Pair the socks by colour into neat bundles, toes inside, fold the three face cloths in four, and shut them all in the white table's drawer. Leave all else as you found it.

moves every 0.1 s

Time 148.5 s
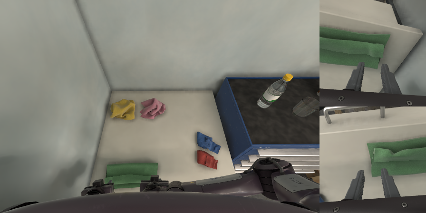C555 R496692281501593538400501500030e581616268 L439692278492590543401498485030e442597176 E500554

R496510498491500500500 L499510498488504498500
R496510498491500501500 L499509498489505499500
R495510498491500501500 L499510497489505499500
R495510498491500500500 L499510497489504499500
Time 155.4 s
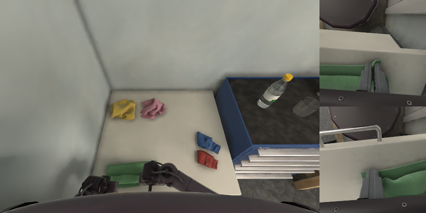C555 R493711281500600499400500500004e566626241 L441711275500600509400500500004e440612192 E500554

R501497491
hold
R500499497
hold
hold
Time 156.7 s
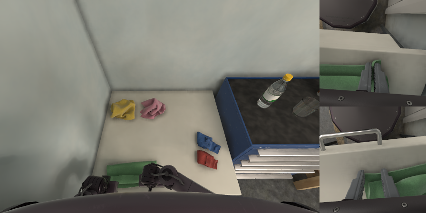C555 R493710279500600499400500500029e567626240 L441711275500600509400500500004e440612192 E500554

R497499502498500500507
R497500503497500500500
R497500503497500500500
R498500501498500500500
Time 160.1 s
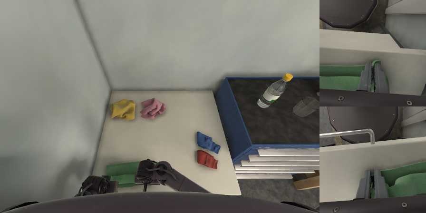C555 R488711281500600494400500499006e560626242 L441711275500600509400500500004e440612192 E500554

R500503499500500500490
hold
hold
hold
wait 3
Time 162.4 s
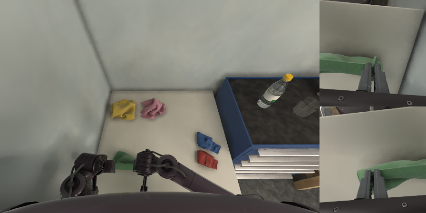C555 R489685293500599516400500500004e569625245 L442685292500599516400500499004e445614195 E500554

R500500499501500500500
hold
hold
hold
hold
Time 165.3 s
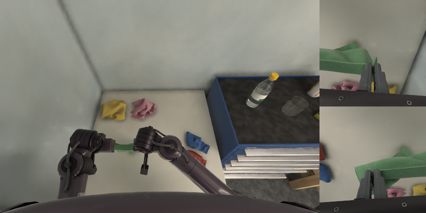C555 R488665309499598522400499500004e558626246 L441665308499597522400499499004e444620206 E500554

hold
hold
hold
hold
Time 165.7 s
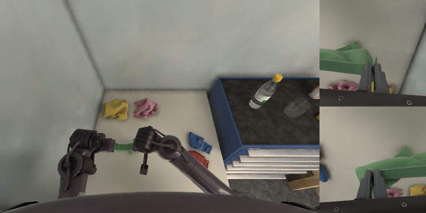C555 R491665309501598522400501500004e564626246 L443666308500598522400501499004e451620206 E500554

hold
hold
hold
hold
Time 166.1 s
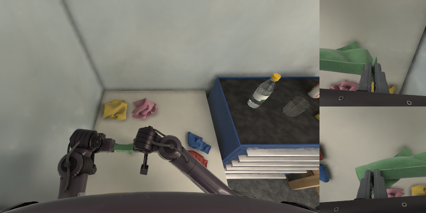C555 R490665309500598522400500500004e562626246 L442665308500598522400500499004e449621207 E500554

hold
hold
hold
hold
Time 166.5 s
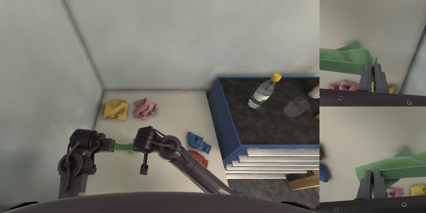C555 R490665309500598522400500500004e562626246 L443665308500598522400500499004e450621207 E500554

hold
hold
R504491510503500500500 L503491510503500500500
R507483521505500500500 L507483521505500500500
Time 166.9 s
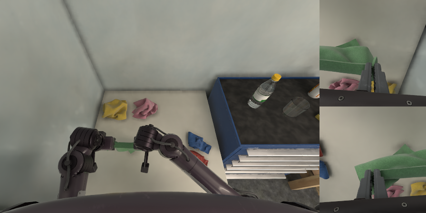C555 R491663312500597525400500500004e563626247 L443663312500597525400500499004e449621208 E500554

R509480526505500500500 L509480526505500500500
R509480526506500500500 L508480526506500500500
R508480526507500500500 L508480525506500500500
R508480524506500500500 L508480525506500500500
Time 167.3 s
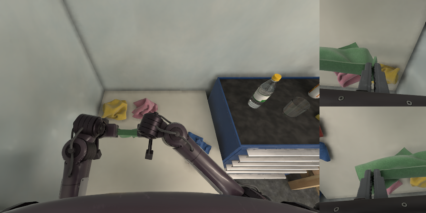C555 R494654324500594533400500500004e563625251 L447654323500594533400500499004e446624216 E500554

R508479524506500500500 L508480525506501500500
R508480525506500500500 L508480525506501500500
R509480525506500500500 L508480525506500500500
R509480525506500500500 L508480525506500500500
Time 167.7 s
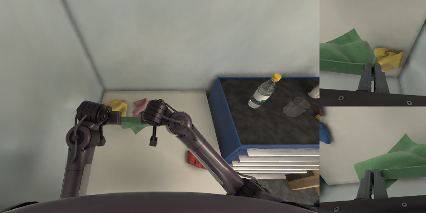C555 R498646335500591541400500500004e563624257 L450646335500591541400500500004e444626226 E500554

R508480525507500500500 L508480525506500500500
R508481523506500500500 L508481522506500500500
R505488513 L505488513504500500500
R501496503501500500500 L502495503
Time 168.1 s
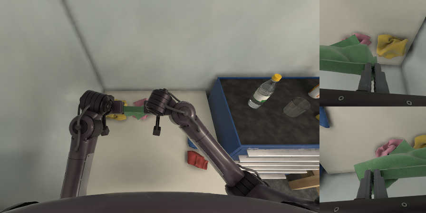C555 R500640343500589546400500499004e563622261 L452640343500589547400500500004e441626234 E500554

hold
R501499498
hold
hold
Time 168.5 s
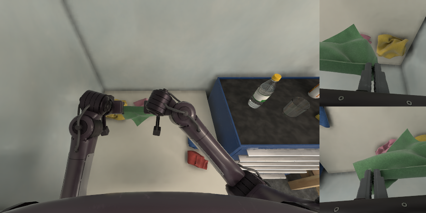C555 R500640343500588547400500499004e563622262 L452640343500588547400500500004e442626234 E500554

hold
R502499499
hold
hold
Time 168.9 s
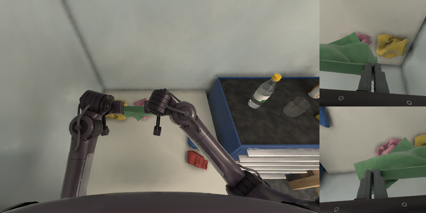C555 R500640343500588547400500499004e563622261 L452640343500588547400500500004e442626234 E500554

hold
hold
hold
hold
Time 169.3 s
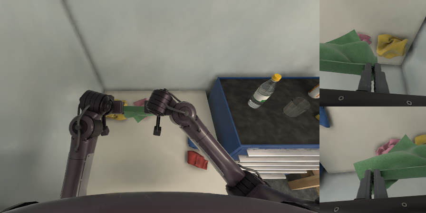C555 R500640343500588547400500499004e563622262 L452640343500588547400500500004e442626234 E500554

hold
hold
hold
hold
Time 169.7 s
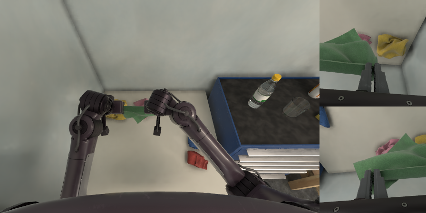C555 R500640343500588547400500499004e563622262 L452640343500588547400500500004e442626234 E500554

hold
R501501500 L500502500
R500512506498500500500 L500512506498500500500
R500523512496500500500 L500522512496500500500
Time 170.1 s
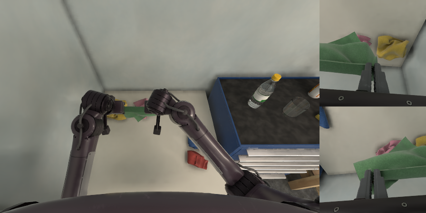C555 R500643345500589545400500499004e563622263 L452643345500589545400500500004e442627236 E500554

R500526512496500500500 L499526512496500500500
R500525507496500500500 L499526507496500500500
R500524501496500500500 L500523501496500500500
R501522496496500500500 L501521496496500500500
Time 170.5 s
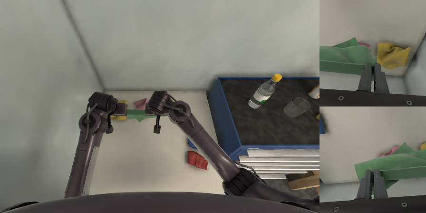C555 R500655348500592538400500499004e561621263 L452655347500592538400500500004e442626238 E500554

R501520489496500500500 L501520490496500500500
R501519483496501500500 L500519483496500500500
R501518478497501500500 L500518477497500500500
R500517474497500500500 L500517474497500500500
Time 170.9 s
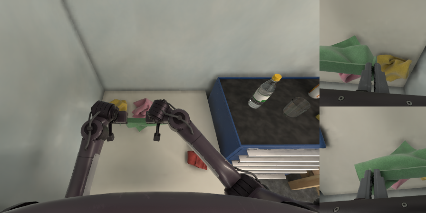C555 R500664340500594533400500500004e562623259 L452664340501594533400501500004e442626234 E500554

R500517474497500500500 L500517475497500501500
R501518476497500500500 L500518477497500501500
R501519479497500500500 L501519478497500500500
R501519480497500500500 L501519479497500500500
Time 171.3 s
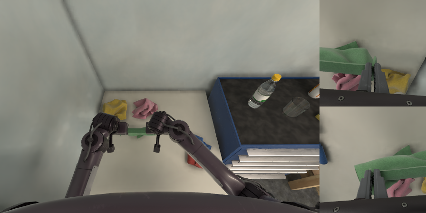C555 R500672331500596529400500500004e565624254 L452672330500596529400500500004e440626226 E500554

R501520479497500500500 L500519480497500500500
R500519479497500500500 L500519479497500500500
R500519479497500500500 L501519479497500500500
R501519480497500500500 L500519479497500500500
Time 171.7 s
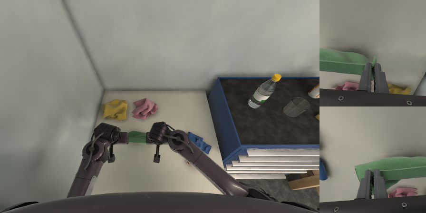C555 R500681322500597524400500500004e568625250 L452681322500597524400500500004e438625220 E500554

R501519480497500500500 L500520479497500500500
R501519479497500500500 L500519480497500500500
R500519479497500500500 L500519480497500500500
R501519479497500500500e503500496 L501519479497500500500
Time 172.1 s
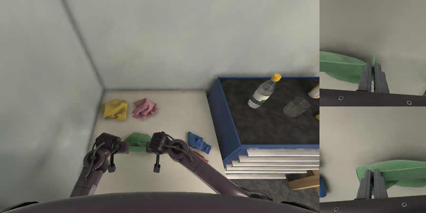C555 R500690313500598520400500500004e570625247 L452690313500598520400500500004e437623215 E500554

R501519479497500500500e503500497 L501519479497500500500
R500519479496500500500e502500495 L500518479497500500500
R500519479496500500500 L500518479497500500500
R500519479497500500500 L500519478496500500500
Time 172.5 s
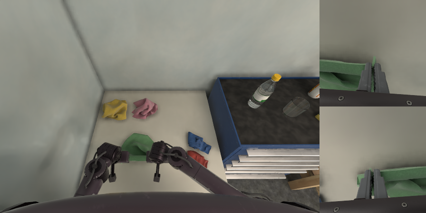C555 R500699304500599514400500500004e571625245 L452699304500599515400500500004e436621210 E500554

R501518479497500500500 L500519479497500500500
R501518479497500500500 L501518479497500500500
R501519479497500500500 L501518478497500500500
R501518480497500500500 L500517480497500500500
